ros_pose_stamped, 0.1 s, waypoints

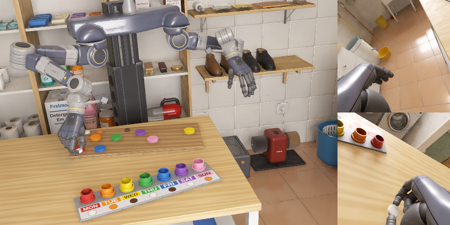R 476 -424 47, 0 0 -100, 74 -67 0, 9, tips 18 28 106, 18 61 108, 7 45 63, -10 42 57, -21 41 51. L 463 278 113, 0 0 -100, -100 1 0, 96, tips 15 12 123, 21 -106 124, 4 -106 125, -13 -107 122, -28 -104 102. Base. Camera 1666 -649 691, -82 41 -40, 47 88 -7
right_pose: {position: {x: 0.4760, y: -0.4237, z: 0.0473}, orientation: {x: -0.915, y: -0.403, z: 0.001, w: 0.001}}
right_gripper: {position: 0.0092}
right_thumb: {thumb_x: 0.0179, thumb_y: 0.0284, thumb_z: 0.1064}
right_index: {index_x: 0.0180, index_y: 0.0606, index_z: 0.1081}
right_middle: {middle_x: 0.0067, middle_y: 0.0446, middle_z: 0.0628}
right_ring: {ring_x: -0.0101, ring_y: 0.0417, ring_z: 0.0567}
right_little: {little_x: -0.0215, little_y: 0.0414, little_z: 0.0514}
left_pose: {position: {x: 0.4629, y: 0.2782, z: 0.1129}, orientation: {x: 0.705, y: -0.709, z: -0.002, w: 0.000}}
left_gripper: {position: 0.0960}
left_thumb: {thumb_x: 0.0151, thumb_y: 0.0120, thumb_z: 0.1231}
left_index: {index_x: 0.0211, index_y: -0.1057, index_z: 0.1242}
left_middle: {middle_x: 0.0040, middle_y: -0.1062, middle_z: 0.1253}
left_ring: {ring_x: -0.0125, ring_y: -0.1069, ring_z: 0.1215}
left_little: {little_x: -0.0281, little_y: -0.1044, little_z: 0.1022}
base: {forward: 0.0000, left: 0.0000, turn_left: 0.000}

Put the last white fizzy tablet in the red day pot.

right_pose: {position: {x: 0.5707, y: -0.4420, z: 0.0473}, orientation: {x: -0.873, y: -0.488, z: 0.002, w: 0.000}}
right_gripper: {position: 0.0000}
right_thumb: {thumb_x: 0.0169, thumb_y: 0.0306, thumb_z: 0.1040}
right_index: {index_x: 0.0192, index_y: 0.0527, index_z: 0.1043}
right_middle: {middle_x: 0.0067, middle_y: 0.0446, middle_z: 0.0625}
right_ring: {ring_x: -0.0104, ring_y: 0.0420, ring_z: 0.0564}
right_little: {little_x: -0.0211, little_y: 0.0414, little_z: 0.0512}
left_pose: {position: {x: 0.4632, y: 0.2788, z: 0.1131}, orientation: {x: 0.705, y: -0.709, z: -0.001, w: -0.001}}
base: {forward: -0.0003, left: 0.0000, turn_left: 0.000}
